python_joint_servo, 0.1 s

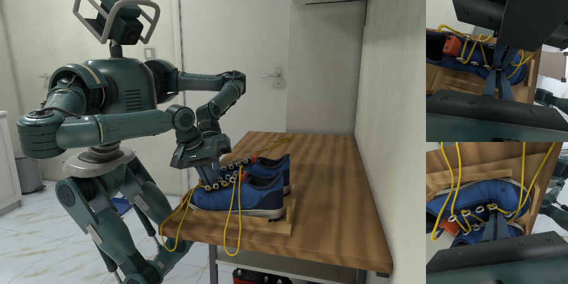R joints 76 59 -82 117 -97 66 137, 442 -169 90, 20 35 -91, -95 -14 -27, 4. L joints 89 12 -102 102 -119 46 17, 438 -134 87, 30 -55 -78, -95 -15 -27, 9. Torso joints 308. Base. Camera 795 -931 435, -39 88 -27, 92 40 -3
right.servo_j([1.325, 1.030, -1.427, 2.045, -1.697, 1.151, 2.387])
right.gripper.move(0.004)
left.servo_j([1.545, 0.207, -1.783, 1.776, -2.086, 0.800, 0.290])
left.gripper.move(0.009)
torso.move(0.308)
base.move(0.000, 0.000, 0.000)

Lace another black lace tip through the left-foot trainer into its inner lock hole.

right.servo_j([1.355, 1.005, -1.441, 2.063, -1.756, 1.219, 2.451])
right.gripper.move(0.000)
left.servo_j([1.536, 0.219, -1.781, 1.783, -2.092, 0.784, 0.288])
left.gripper.move(0.019)
